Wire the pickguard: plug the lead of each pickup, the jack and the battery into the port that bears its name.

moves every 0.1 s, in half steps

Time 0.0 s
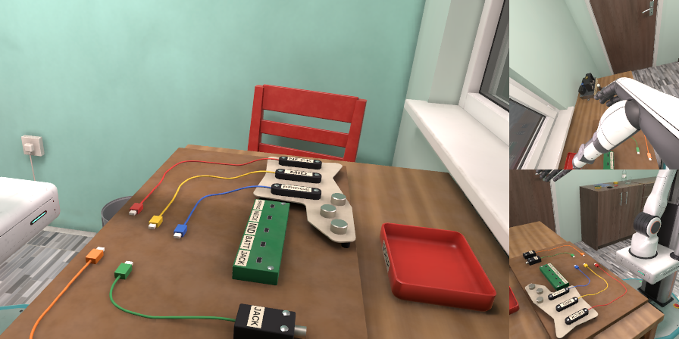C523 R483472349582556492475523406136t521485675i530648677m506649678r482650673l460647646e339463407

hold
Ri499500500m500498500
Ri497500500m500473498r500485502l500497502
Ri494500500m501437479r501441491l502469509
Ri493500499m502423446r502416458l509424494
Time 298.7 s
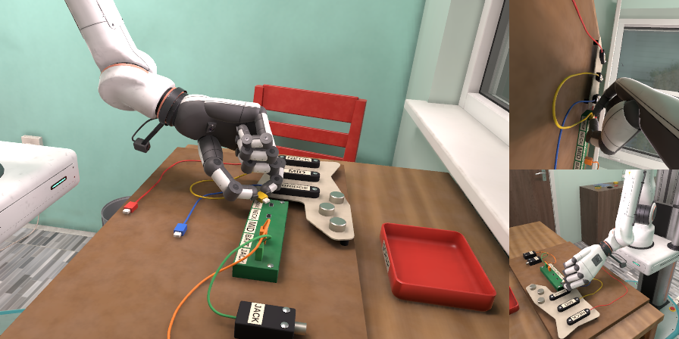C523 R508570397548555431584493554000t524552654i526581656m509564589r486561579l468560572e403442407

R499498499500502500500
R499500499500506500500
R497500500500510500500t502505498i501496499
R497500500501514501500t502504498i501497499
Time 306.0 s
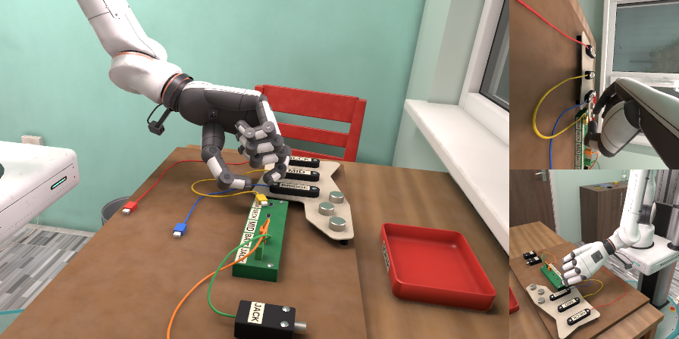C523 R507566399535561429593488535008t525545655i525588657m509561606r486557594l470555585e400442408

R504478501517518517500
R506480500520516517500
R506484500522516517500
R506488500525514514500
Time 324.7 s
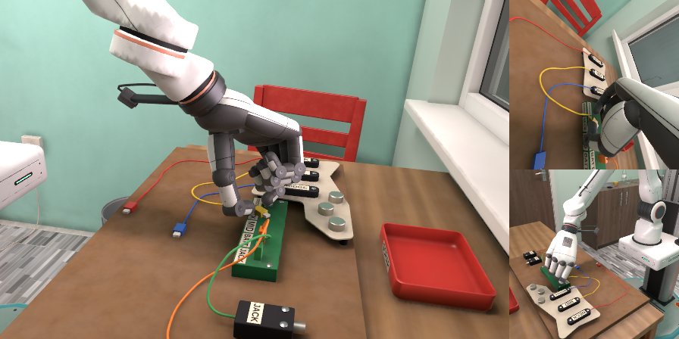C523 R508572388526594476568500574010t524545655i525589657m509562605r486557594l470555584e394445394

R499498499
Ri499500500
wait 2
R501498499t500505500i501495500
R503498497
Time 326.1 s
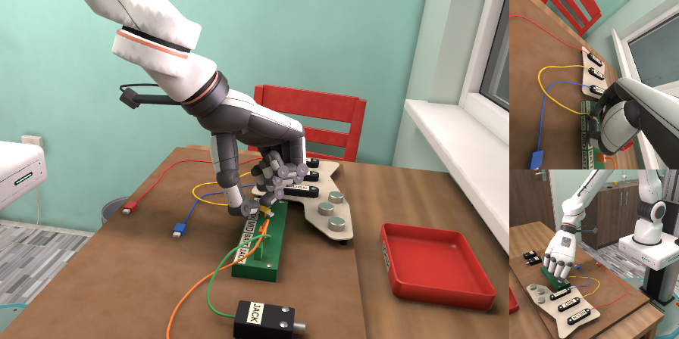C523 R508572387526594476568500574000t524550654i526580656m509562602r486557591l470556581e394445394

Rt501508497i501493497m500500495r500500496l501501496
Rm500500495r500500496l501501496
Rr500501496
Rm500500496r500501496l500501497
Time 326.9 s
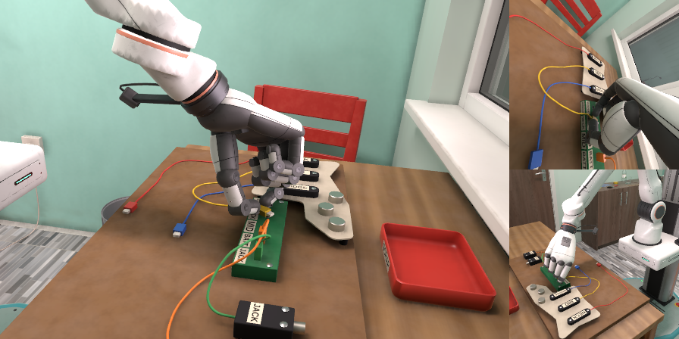C523 R508572387526594476567500574000t524550654i526580656m509562591r486558581l469558573e394445394

R497484503500492500500
R496484504500480500500t501504498i501496498m500502498r499502499l500501499
R493490507500468500500i501497499m500501499
R493494507501464499500m500501500r499502500l501500501
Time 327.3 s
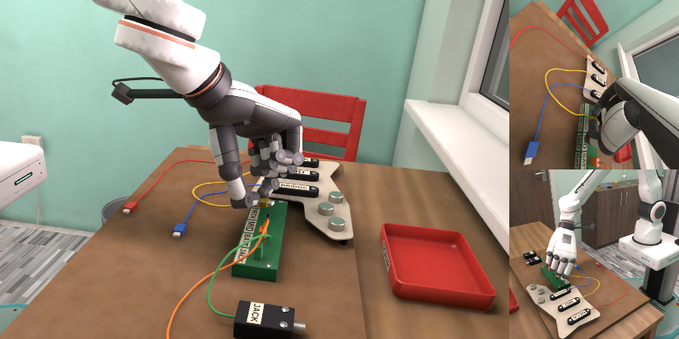C523 R508569389531593481553500585000t525551654i526580656m509564589r486560580l469560572e394445393

R493496507501464499500t501505498i501496498l501500501
R493496507501464501500t501506498i501495498r500501499
R491498508501464501500t501506497i501494497r500501499
R493498507501464501500t501507497i501493497m500500499l500500499
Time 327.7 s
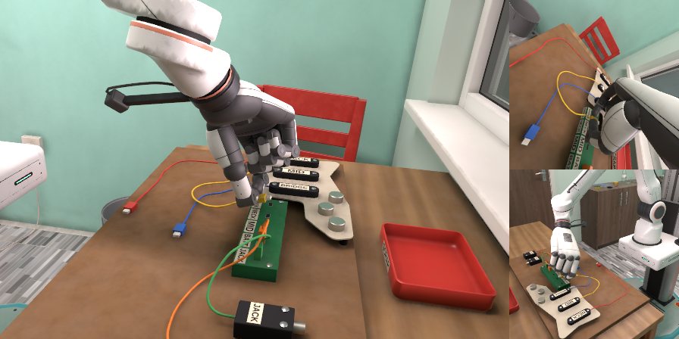C523 R507569391535593490527500596000t525551654i527580657m509564590r486561580l469560573e398447390

R494498506501464501500t501508496i501492496
R494498506501464501500
R494498506501464499500t501509496
R494498506501464499500
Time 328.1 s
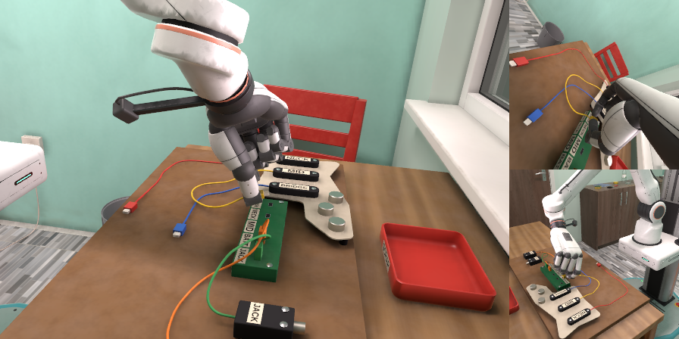C523 R506569393537593500499500600000t525551654i526580657m509564589r486561580l469559572e404450388

R494500506501466501500
R496500504501466501500
R496500504500466500500
R497500506500478500500
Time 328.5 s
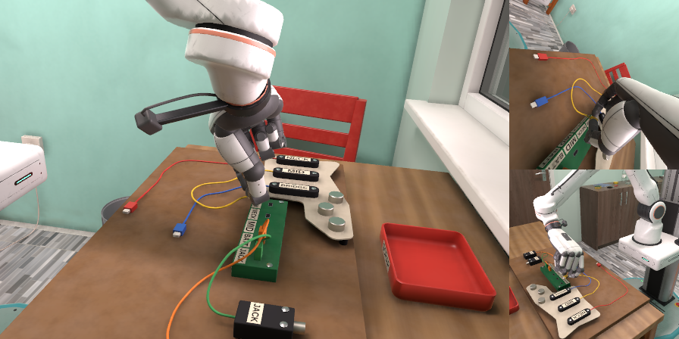C523 R505569395536593509476500597000t524551654i526580657m509564589r486561580l469559572e410454386

R498502507501496501500
R500500506500516503500t502507497i501493497
R501500504499530501500t501505498i500495498r500501499
R501500504500536500500t501504498m500500501
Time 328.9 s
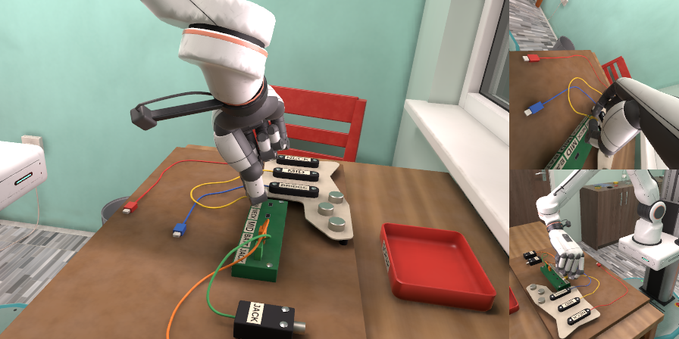C523 R506570396535594506485500599000t525551655i526580657m509564589r486561580l469559572e409453387

R500500503500536500500t501505498
R503500503499536499500t501506497i501494497
R504498501499536499500t501507497i501493497
R504498501499536499500t501508496i501492496m500500499
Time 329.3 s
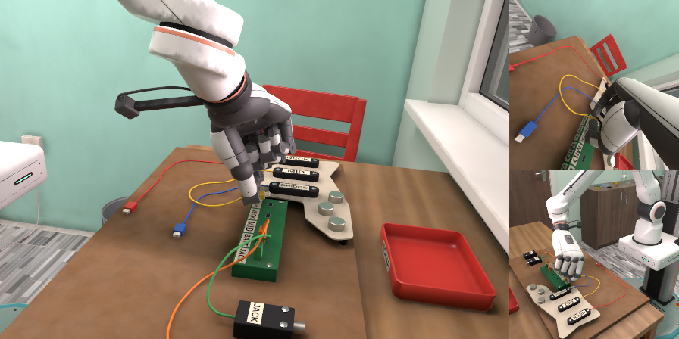C523 R507570395535594495516500599000t525551655i526580657m509564590r486562579l469559572e403450390

R501498501500534497500t501509496
R499498501500522497500
hold
R500498500500500500500
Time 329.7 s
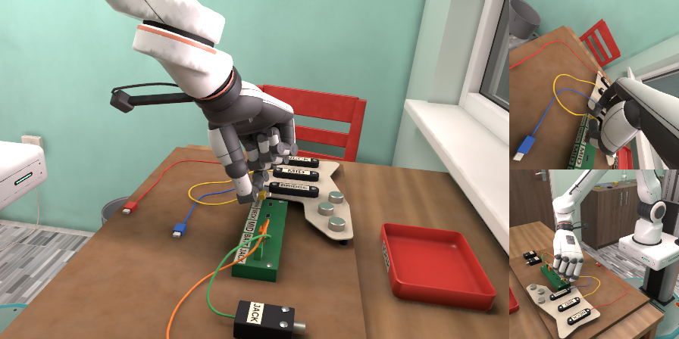C523 R507570395534593490529499596000t525551655i526580657m509564589r486562579l469559572e399447391

Rt501506498i501494497
Rt501504498i501496498
R497498500m500500501r500499501l501500501
R494500500m500500502
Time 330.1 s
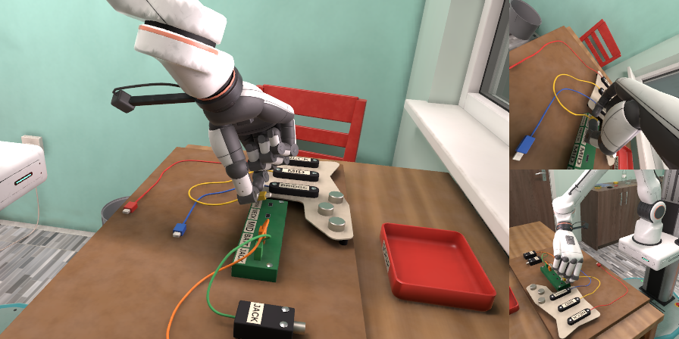C523 R507570395534594490529499596000t525551655i526580657m509564589r486561580l469559572e399447391

R492500500r500499502l501499502
R492502500
R494504500
R497504500
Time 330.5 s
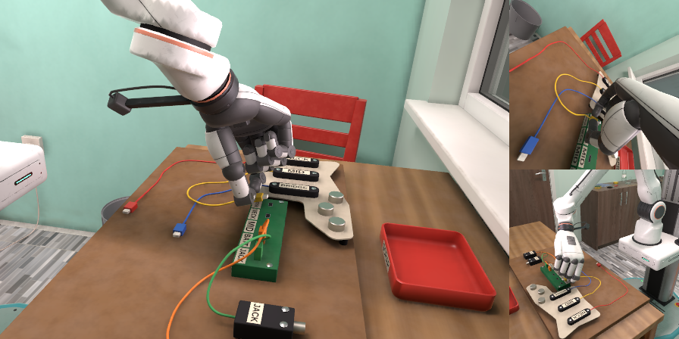C523 R506571395534593490529499596000t525551655i526580657m509564591r486560581l469558574e399447391

R497502500
R497502500
R497504500
R499504501
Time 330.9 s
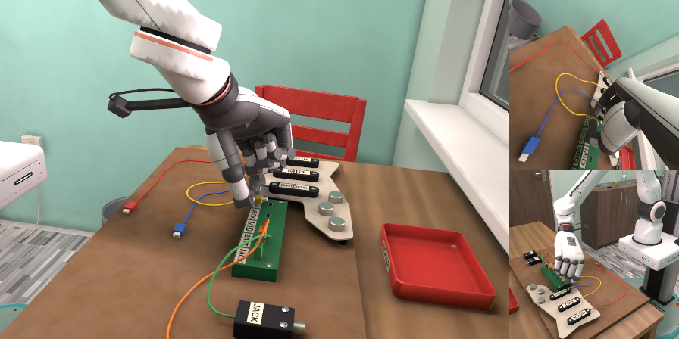C523 R506572396534593490529500596000t525551655i526580657m509564591r486560581l469558574e399447391

R499504501
R499498499t501506498i501495497
Rr499501499l500501499
Rm500500499r499501498
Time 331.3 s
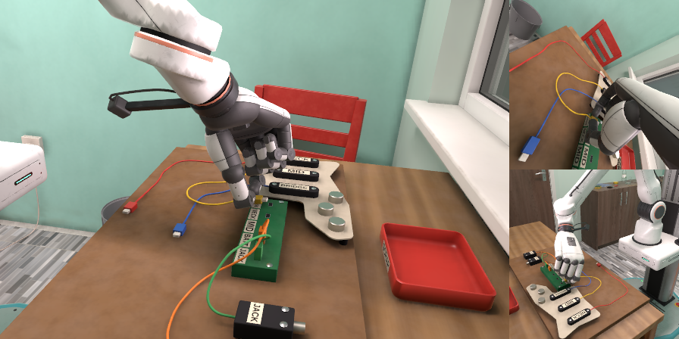C523 R506572395534594490529500596000t525551655i526580657m509564591r486560581l469559574e399448391

Ri501494497
hold
hold
Rt500505498i500495498
Rt500502499i500498499
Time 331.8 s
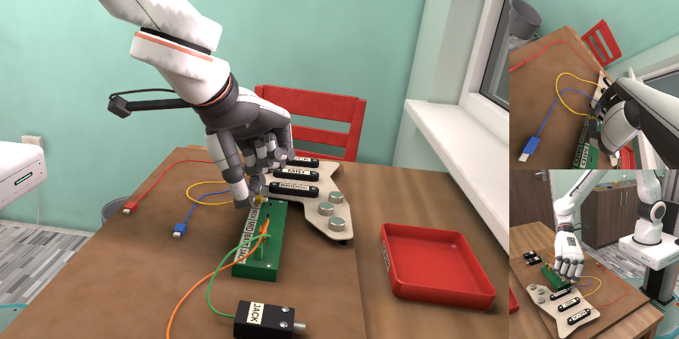C523 R506572395534594490529500596000t525551655i526580657m509564590r485561580l469559573e399448391

Rt500499500i500501500
hold
Rt500498500i500502500
Rt500497500i500503500
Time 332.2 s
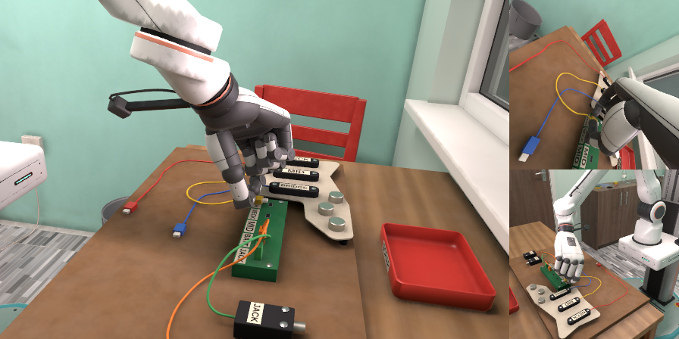C523 R506572395534594490529500596002t525549655i526581657m509564590r485561580l469559573e399448391

Ri500504500m500500501r500500501l500500501
Rt500499500m500499507r500500504l500500504
Rm500497510r500497508l501497507
Rt500501500m499498511r500498505l502495506
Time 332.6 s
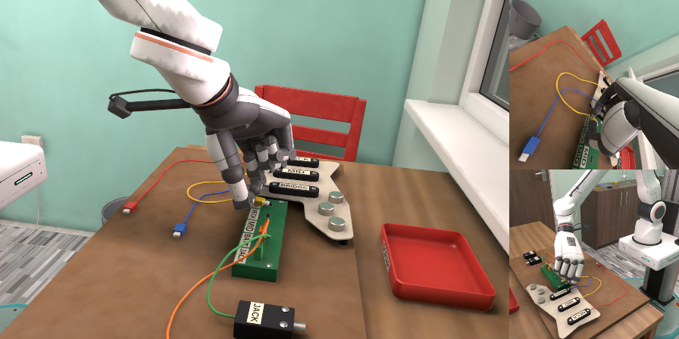C523 R506572395534594490529500596004t525548655i526585657m509562598r485559586l469557578e399448391

Ri499500500m499500508r501496506l501498506
Rm500501505r501497505l501498504
Rm500500503l501500503
Rm500500502r500500503l501500502
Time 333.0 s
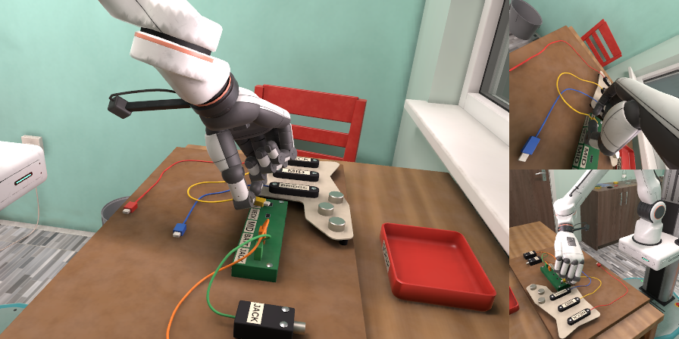C523 R506572395534594490529500596004t525548655i525585657m509561604r486556592l470555583e399448391

Rl500501502
Rr499501502
hold
hold
R497494500
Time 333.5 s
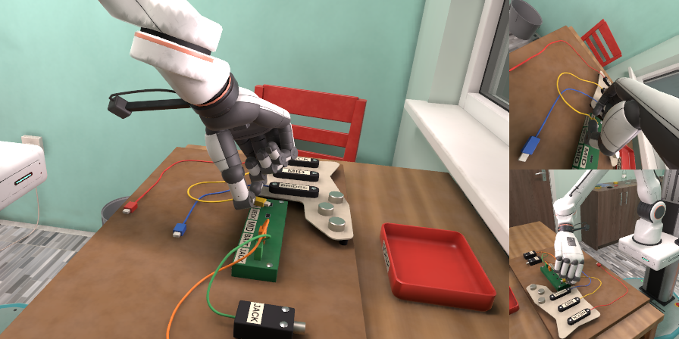C523 R506572395534594490529500596004t525548655i525585657m509561605r486557594l469556585e399448391

R497490500
R497482500
R500474500
R500466500
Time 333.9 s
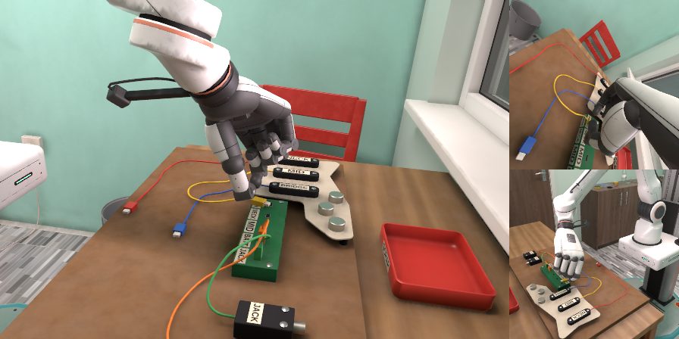C523 R506568396534593490529500596004t525548655i525585657m509561605r486557594l469556585e397447392

R499462499
R497466500
R499474499
R500484500
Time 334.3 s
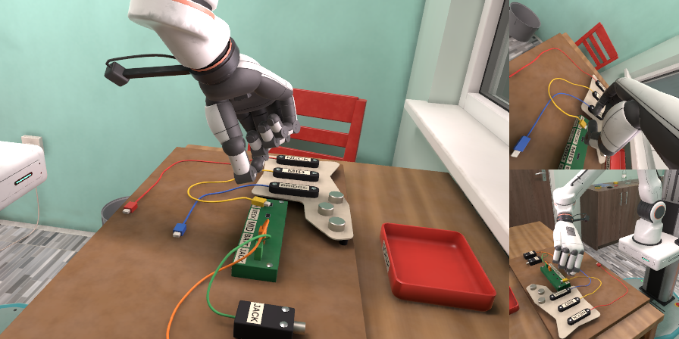C523 R506561395534593490529499596004t525548655i525585657m509561605r486557594l469556585e394445393

hold
R497498500
hold
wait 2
Rt500504500i501495500
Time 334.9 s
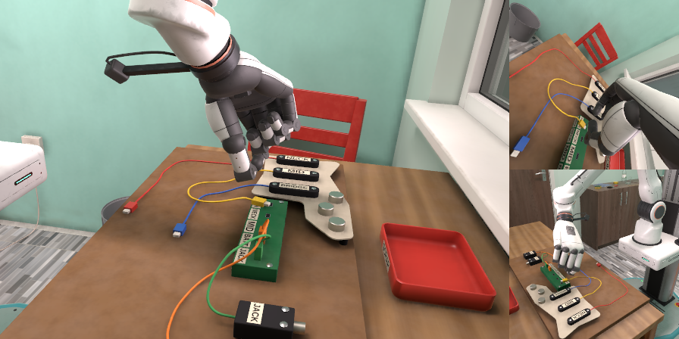C523 R506561396534593490529499596003t525548655i525585657m509561605r486557594l469556585e394445393

Rt500502499i501497499l501500499
Rt499501500i500498499l501500500
Ri500499499
Rt500503499i500496499m500500498r500501498l500500499
Rt500502500i500498500m500500501r501500500l500499500
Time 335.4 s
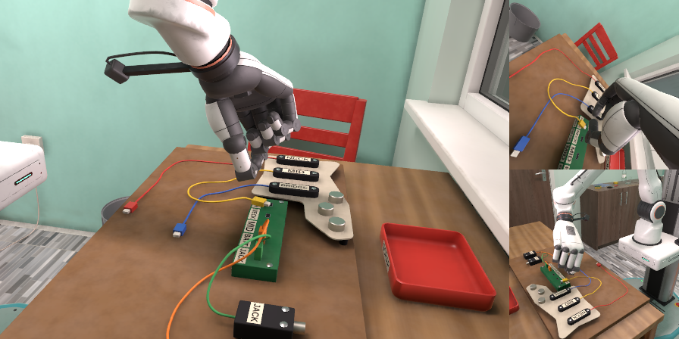C523 R506561396534593490529499596000t524551654i526582656m509562605r486557593l470556585e394445393

Rt500502499i500498499m500501500l500500499
Rt500500501i500500501m500500502r500500501l501500501
Rt500501500i500499500m500501500l501500500
Rt501504499i501496499m500500497r499501497l501500498
Rt500500501i499500500m500500501r499500500l500499500
Rt500499500i500501500r500500501l500500501
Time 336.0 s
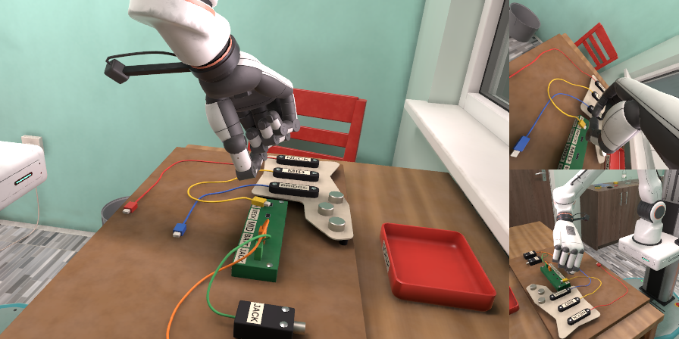C523 R506561396534593490529499596000t525555654i526578656m509562603r486557592l470555583e394445393

hold
Rt500499500m499497500
hold
hold
Rm500498501
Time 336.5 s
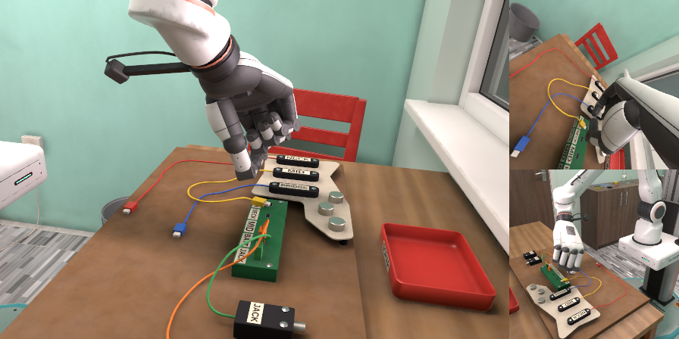C523 R506561396534593490529499596000t525553654i526581656m509558606r486557594l470555585e394445393

hold
hold
Rm500499502
hold
hold
Rm500499502
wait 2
Rm499500503
Rm500501504
Rm500501504
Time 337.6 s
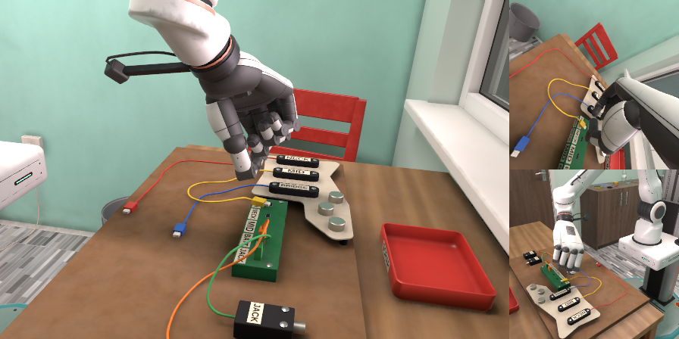C523 R506561396534593490529499596000t525552655i526581656m508556612r486557594l470555585e394445393

Rm500501504
Rm500501504
hold
Rm500500503
hold
Rm499500502
Rm499500502
hold
Rm500500502
Rm500497500
Rm500502504
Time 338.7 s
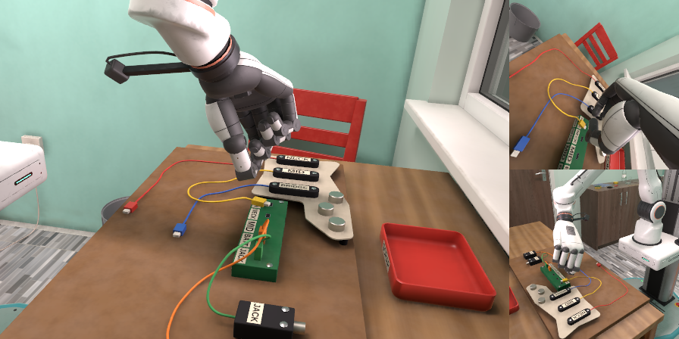C523 R506561396534593490529499596000t525552655i526581656m508555620r486557594l470555585e394445393

Rm500502504
Rm500502504
Rm500502504
Rm500501504
hold
Rm500500503
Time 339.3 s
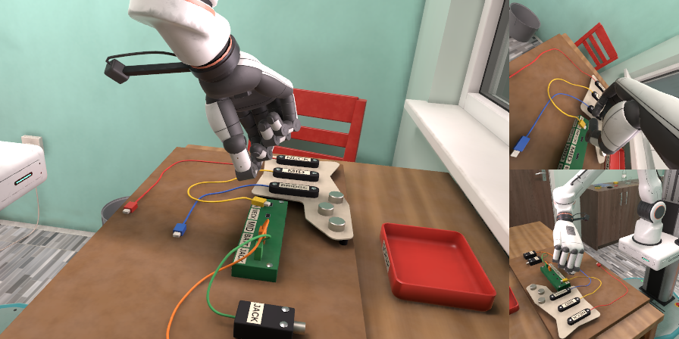C523 R506561396534593490529499596000t525552655i526581656m508557626r486557594l470555585e394445393

Rm500500503
hold
Rm500501503
hold
Rm499500502
Rm499497500
Rm499503504
Rm500503504
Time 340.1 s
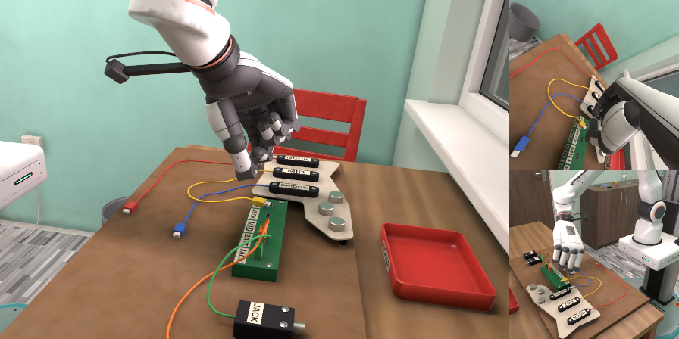C523 R506561396534593490529499596000t525552655i526581656m508556632r486557594l470555585e394445393

Rm500503504
Rm500503504
Rm500503504
Rm500503504
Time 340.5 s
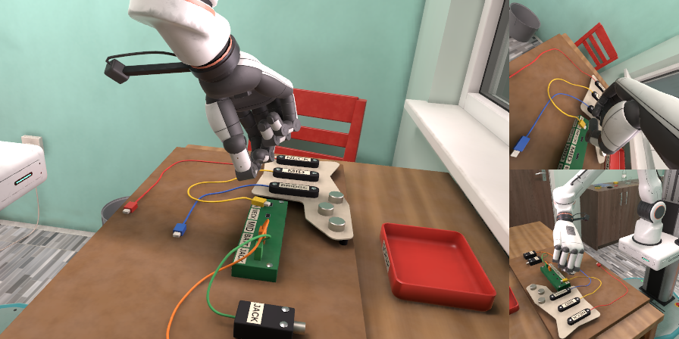C523 R506561396534593490529499596000t525552655i526581656m508561637r486557594l470555585e394445393

Rm499503504
Rm499503504
Rm500504504
Rm500504504
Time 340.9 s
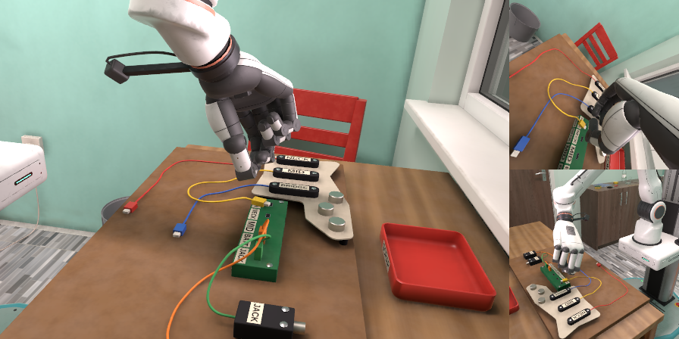C523 R506561396534593490529499596000t525552655i527581656m507563641r486557594l470555585e394445393

Rm500503504
hold
Rm500497500
Rm499504504
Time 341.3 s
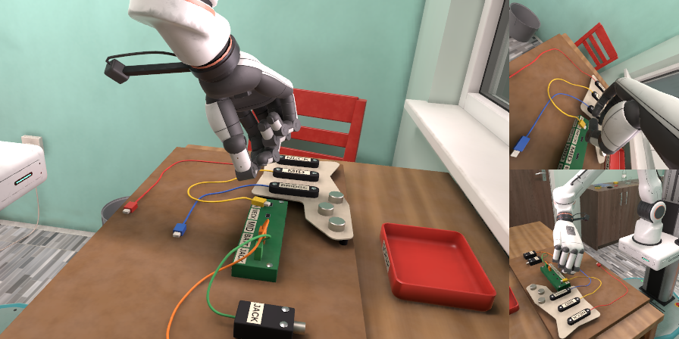C523 R506561396534593490529499596000t525552655i526581656m507566646r486557594l470555585e394445393

Rm499504504
hold
Rm499504504
Rm499504504
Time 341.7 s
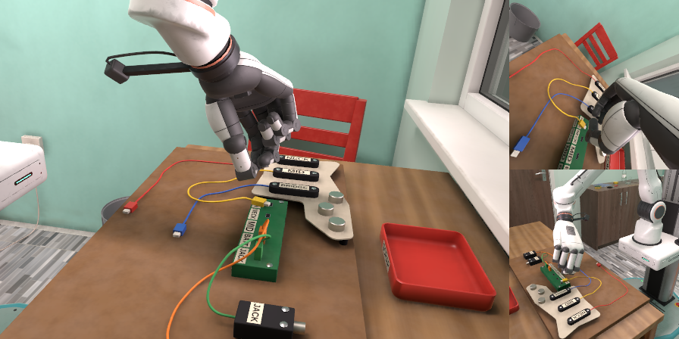C523 R506561396534593490529499596001t525553655i526581656m506570650r486557594l470555585e394445393

Rm499504504
Rm500505504
Rm500505503
Rm500505503
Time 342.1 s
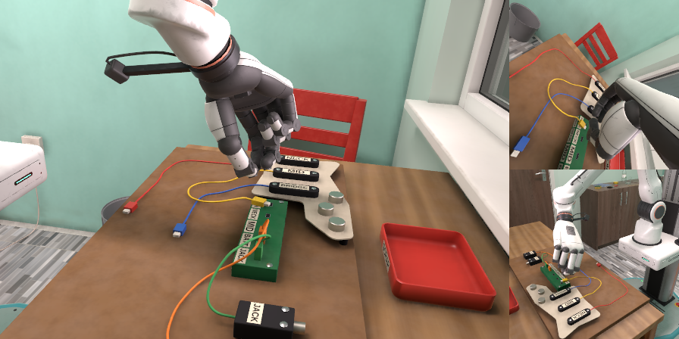C523 R506561396534593490529499596004t525553655i526581656m506576655r486557594l470555585e394445393

Rm500504503
hold
Rm501501502
Rm501497501
Rm501505503
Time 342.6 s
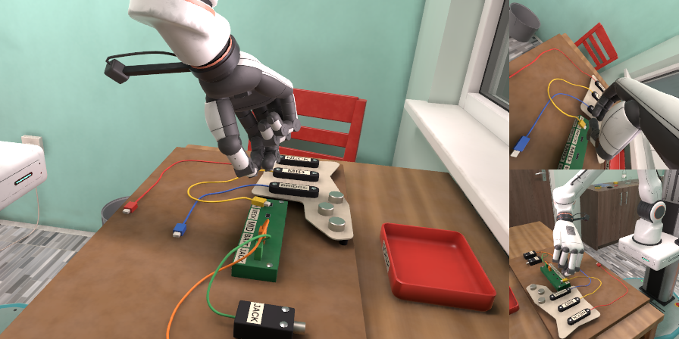C523 R506561396534593490529499596006t525553655i526580656m506580659r486557594l470555585e394445393

Rm500505503
Rm500505503
Rm500505503
Rm500505503
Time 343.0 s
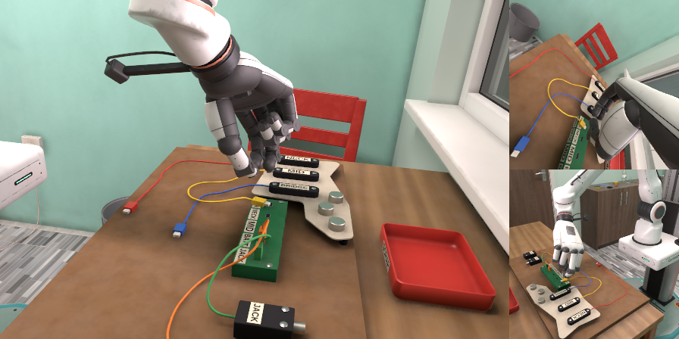C523 R506561396534593490529499596009t525553655i526580656m506586663r486557594l470555585e394445393

Rm500505503
Rm500505502
Rm500504502
Rm500503502
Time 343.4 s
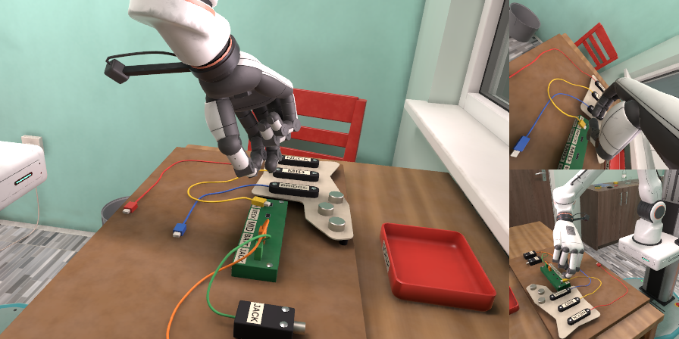C523 R506561396534593490529499596012t525553655i526580656m506593666r486557594l470555585e394445393

hold
Rm500501502
hold
Rt498504500i500498500m501479481
Rt498499501i499503501m503466442
Rt500493500i499509500
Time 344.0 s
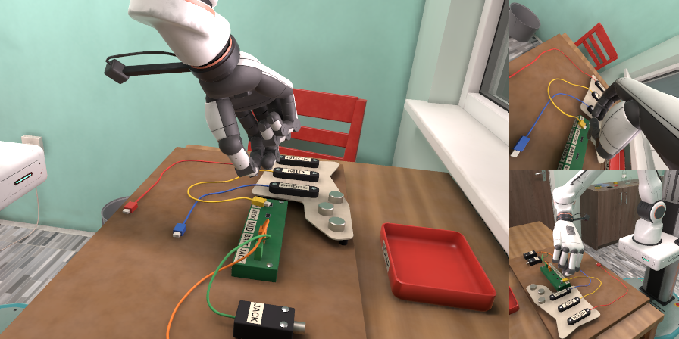C523 R506561396534593490529499596000t523555655i526579656m507572645r486557594l470555585e394445393

Rt499491500m502489466
Rt500494501i499506500
Rt499496502m500499497
Rt502499499m500499497
